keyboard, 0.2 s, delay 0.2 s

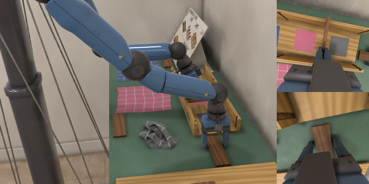R 238 810 1045, 0 100 0, 100 0 8, 71. L 221 725 1313, 43 90 3, 7 0 -100, 9. Base. Camera 825, -3 47 88, 100 7 0

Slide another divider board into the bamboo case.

L> d1 f15 x9
